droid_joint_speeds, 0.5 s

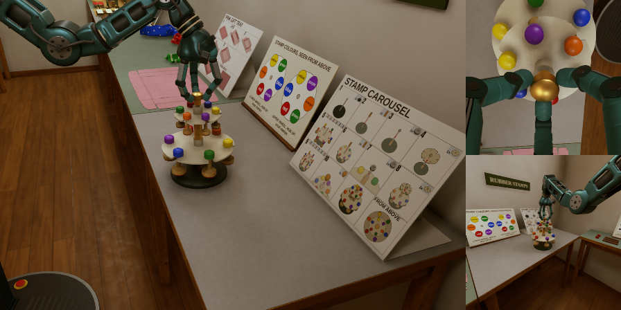R joints -6 40 81 -14 -84 -160, 632 37 1097, -1 1 -100, -96 28 1, 27, tips 0 -21 152, 20 12 152, -18 11 152. Torso joints 828. Base. Camera 684 -902 1451, 4 87 -49, 100 -3 2

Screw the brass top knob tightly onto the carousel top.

[-0.13, 0.38, -0.79, -0.83, -0.68, 1.87, 0.93, 0.000, 0.013, -0.007, -0.012, -0.008, -0.006, 0.012, -0.008, -0.005, 0.000, 0.000, 0.000, 0.000]
